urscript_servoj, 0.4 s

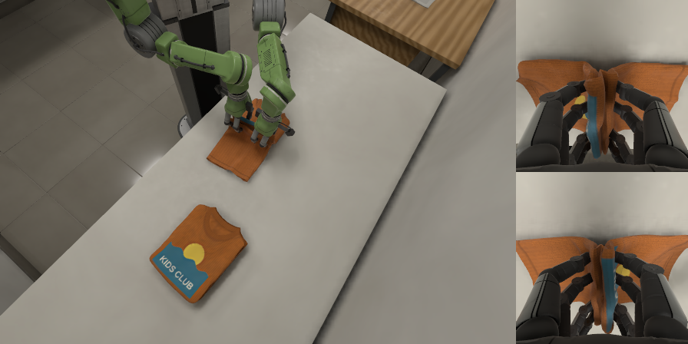R joints -33 -22 27 98 136 124 51, 343 -32 863, 5 3 -100, -47 89 0, 25, tips 18 -20 147, 18 20 147, -18 20 147, -18 -20 147. L joints -25 -7 40 64 140 123 -80, 436 17 862, -6 -2 -100, 45 -89 0, 24, tips 18 20 147, 18 -20 146, -18 -20 146, -18 20 146. Torso joints 813. Base. Camera 776 -266 1622, -28 24 -93, 49 87 8
servoj([-0.5683, -0.3776, 0.4732, 1.7070, 2.3798, 2.1708, 0.8961]) # right
rq_move(205) # right
set_thumb([0.018, -0.020, 0.147]) # right
set_index([0.018, 0.020, 0.147]) # right
set_middle([-0.018, 0.020, 0.147]) # right
set_ring([-0.018, -0.020, 0.147]) # right
servoj([-0.4417, -0.1250, 0.7046, 1.1128, 2.4414, 2.1518, -1.3982]) # left
rq_move(206) # left
set_thumb([0.018, 0.020, 0.147]) # left
set_index([0.018, -0.020, 0.146]) # left
set_middle([-0.018, -0.020, 0.146]) # left
set_ring([-0.018, 0.020, 0.146]) # left
set_torso([0.813])
set_base([0.000, 0.000, 0.0000])

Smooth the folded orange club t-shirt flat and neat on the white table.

servoj([-0.5871, -0.3557, 0.4126, 1.6813, 2.4385, 2.0615, 0.9785]) # right
rq_move(206) # right
set_index([0.018, 0.019, 0.147]) # right
set_middle([-0.018, 0.019, 0.147]) # right
servoj([-0.4310, -0.1203, 0.6473, 1.1150, 2.4988, 2.0586, -1.3494]) # left
set_thumb([0.018, 0.019, 0.147]) # left
set_base([0.000, 0.000, 0.0001])
